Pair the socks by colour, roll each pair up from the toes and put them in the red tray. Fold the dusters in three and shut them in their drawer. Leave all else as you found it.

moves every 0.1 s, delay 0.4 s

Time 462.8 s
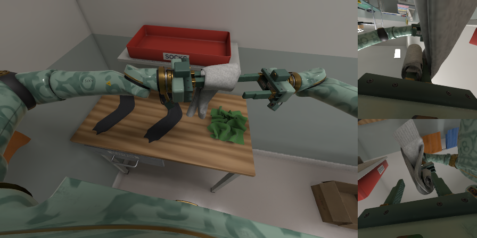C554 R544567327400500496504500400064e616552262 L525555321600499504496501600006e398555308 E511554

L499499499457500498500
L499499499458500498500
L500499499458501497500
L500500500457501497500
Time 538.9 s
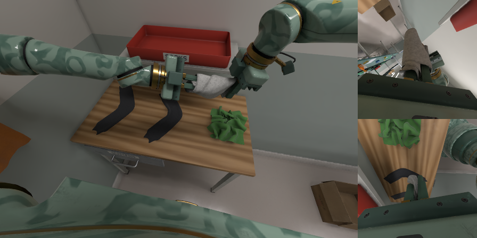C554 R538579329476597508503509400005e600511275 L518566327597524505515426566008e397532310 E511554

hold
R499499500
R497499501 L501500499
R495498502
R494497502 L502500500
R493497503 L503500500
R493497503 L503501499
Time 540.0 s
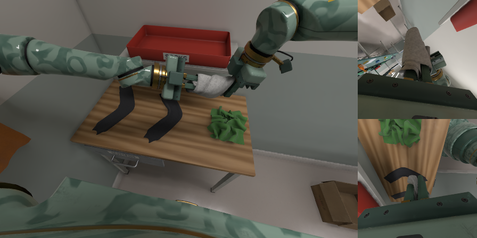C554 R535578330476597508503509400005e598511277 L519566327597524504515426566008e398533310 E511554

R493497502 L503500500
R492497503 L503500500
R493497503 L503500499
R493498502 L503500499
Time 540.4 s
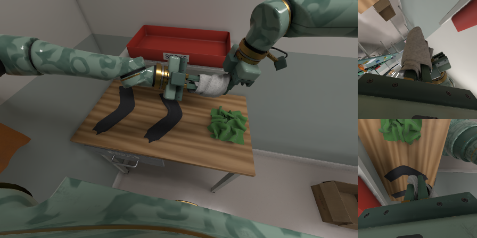C554 R532577332476597508503508400005e595510278 L520566327597524504515426566008e399533311 E511554

R494498501 L503500499
R496498501
L501500500
R499499500
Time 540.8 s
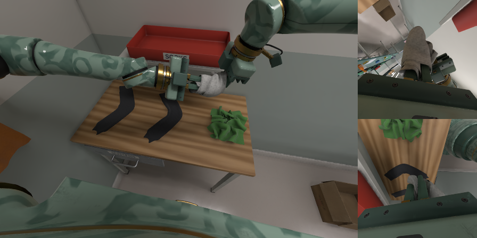C554 R530576333476597507503508400005e593510280 L521566327597524504515426566008e400534311 E511554

hold
L501500499
R499499499500500500523
hold
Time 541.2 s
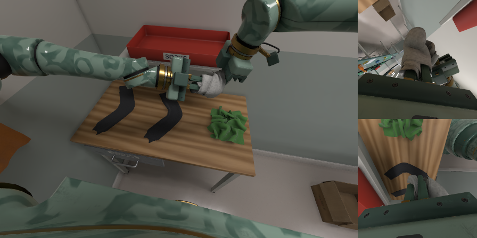C554 R528575334476597508503508400005e592510280 L522566327597524505515426566008e400534312 E511554

hold
R500500499
R501500500
R504500501
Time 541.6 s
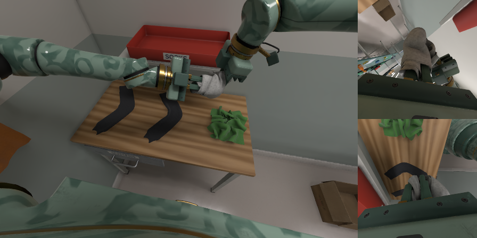C554 R528575334476597508503509400028e592510280 L522567327597524504515426566008e400534312 E511554

R508500503500501500506
R514499504
R519499505500500500510
R521499505
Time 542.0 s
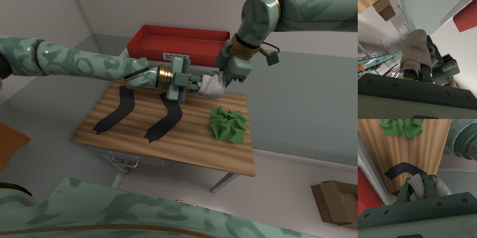C554 R529575334476597508503508400028e592510280 L522567327597524504515426566008e400534312 E511554

R522499503500500500508 L500499499
R521498499501500498500 L502497496499500498500
R520497497503500495508 L505494493497500495500
R519494495504501494500 L506491492496500494500
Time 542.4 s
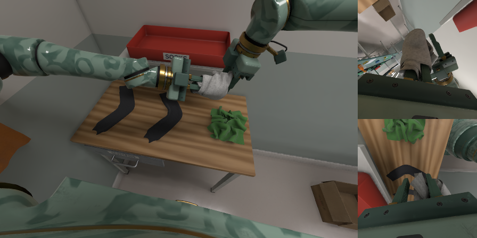C554 R536575336476597508503509400040e595511278 L522567327597524504515426566008e400534312 E511554

R519491493504501494509 L506489493495500493500
R519488491503501493500 L505488493495500493500
R518486490503501493509 L504489493496500493500
R516483489503500493500 L503489495496499493500
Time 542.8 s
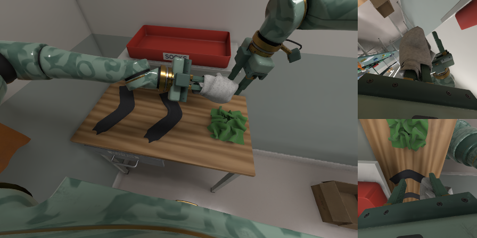C554 R544574335481597511503512401056e600509274 L524565325598519504511428569008e400539312 E511554

R515482487503500494507 L502488496495499492500
R513481485503500494500 L500488497495499492500
R511482484503501495503e505483483 L499489498496498493500
R508485487502501495500 L498490499496498494500
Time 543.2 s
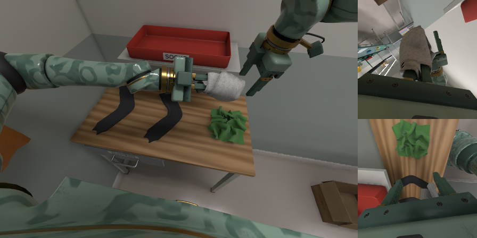C554 R552568331490598516503516401074e603503269 L525560322599510503504432573008e400546311 E511554

R505489490502500497500 L498491500497499495500
R503495494 L499495500498499497500
R501498498500500499500
hold
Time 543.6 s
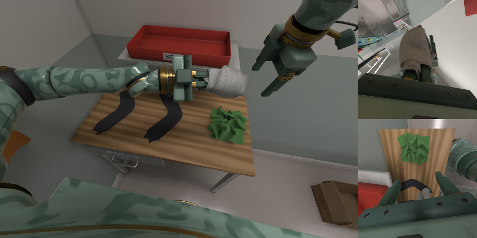C554 R556561325498598520504520402084e605497262 L525556322600500505496437578008e399554309 E511554

L499499500
hold
hold
hold
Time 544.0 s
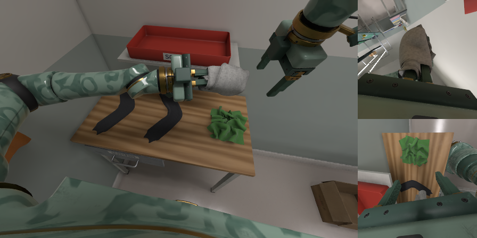C554 R557560324499598521504521402084e606496260 L525555322600498506494439579008e399556308 E511554

hold
L500499499501501499500
L500498498500501499500
L500499498495500499500
L500499499489500499500
L500500500483501499500
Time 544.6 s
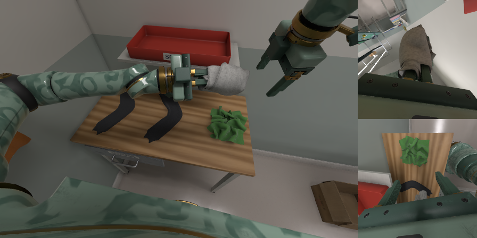C554 R557560324499598521504521402084e606496261 L525555322600498506494439579008e399556308 E511554

L500500500478501499500
L500499499474501498500
L500499499470501498500
L500499499464501498500
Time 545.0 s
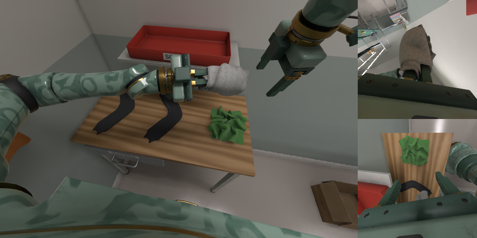C554 R557560324499598521504521402084e606496261 L525554322600497505494448585008e399556308 E511554

L500500499460501498500
L500500499458501497500
L500500500457501497500
L500499500456502497500
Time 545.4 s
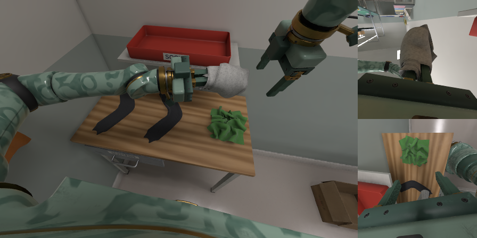C554 R557560324499598521504521402084e606496261 L525554322600497505495486599008e399556308 E511554

L500499499456502497500
L500499499456501497500
L500500499455501498500
L499500499455501497500e501491503
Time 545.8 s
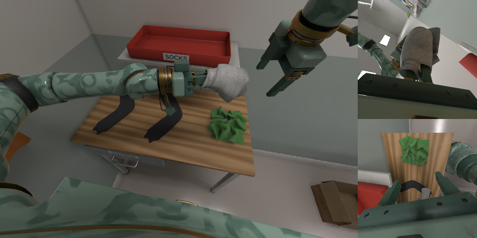C554 R557560324499598521504521402084e606496261 L525554322600497505497547588008e399555308 E511554

L500500499456501497500e500487504
L500500500456501497500e500490503
L500499500456502497500e500493502
L499499500456502497500e500496501
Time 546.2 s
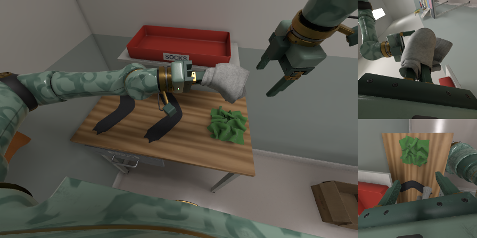C554 R557560324499598521504521402084e606496261 L525554322600497505501591541008e399554308 E511554

L500499499455501497500e499498500
L500500499455501498500e500498500
L500500499455501498500e500498500
L500500500455501497500e499500500
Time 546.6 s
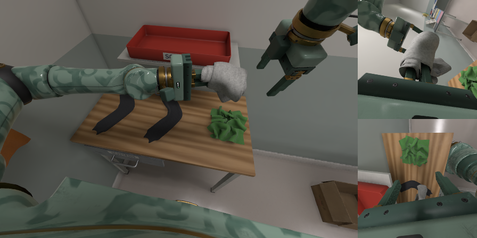C554 R557560324499598521504521402084e606496260 L525554322600497505504597477008e399550309 E511554

L500500500455501497500e500500500
L500500500456501497500e499500500
L500499499456501497500e500499500
L500499499455501497500e500499500
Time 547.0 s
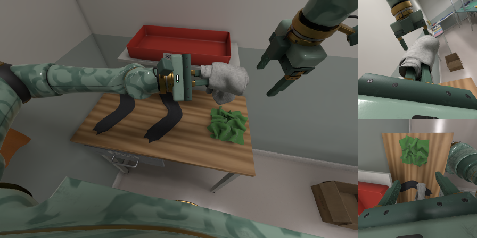C554 R557560324499598521504521402084e606496261 L525554321600497505506562422008e399550309 E511554

L500499500455502497500e499500500
L499500500455502497500e500500500
L499500500455501497500e500500500
L500499499455501497500e499508498
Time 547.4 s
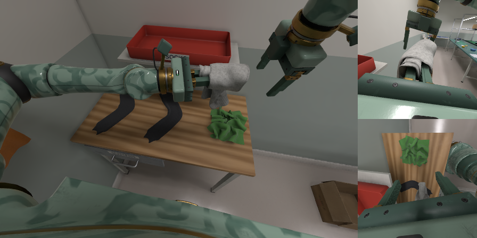C554 R557560324499598521504521402084e606496260 L525554321600497505505502400009e399550309 E511554

L500499499456501498500
L500500500457501498500e500518494
L500499500458501497500e501530491
L500500500458501497500
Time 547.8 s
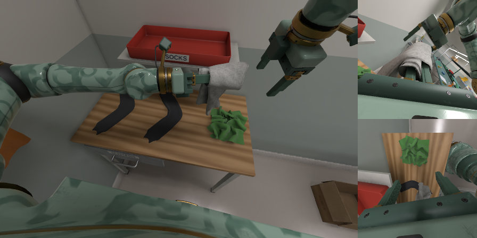C554 R557560324499598521504521402084e606496260 L525554321600497505502440420009e399551309 E511554

L499500499457502497500
L500499499456501497500
L500499499456501497500
L500499500456501498500
